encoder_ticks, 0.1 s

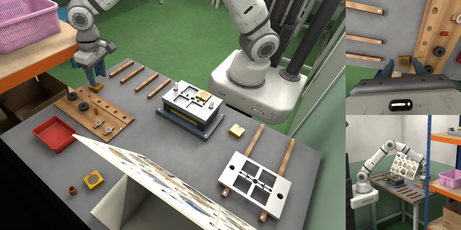R joints 43 36 89 0 55 32, 494 -399 56, 0 1 -100, 96 26 0, 52. Torso joints 393. Camera 850 153 545, -57 -36 -74, -58 81 6
2534,2461,3062,2051,2672,2411,52,393

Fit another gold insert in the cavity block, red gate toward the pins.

2534,2465,3065,2051,2664,2412,52,393
